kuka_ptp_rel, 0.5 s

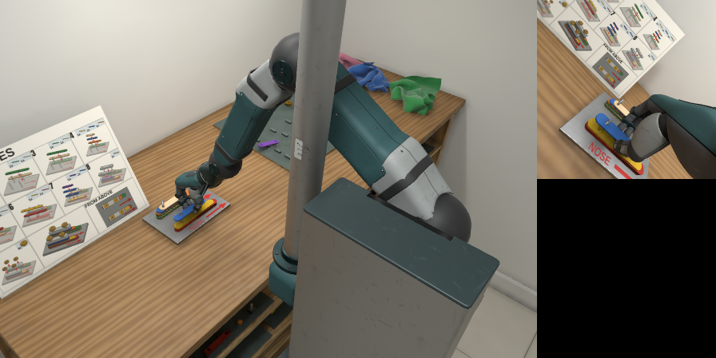R joints -91 51 104 -14 -2, 39 593 58, 2 4 -100, -4 100 4, 15, tips 15 32 124, 24 61 125, 7 61 125. Torso joints 720. Base. Camera -534 -150 924, 59 49 -64, 66 -75 3

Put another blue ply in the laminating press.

PTP_REL {A1 -0.02, A2 0.55, A3 -0.03, A4 -0.51, A5 0.01}
GRIP(0.1)
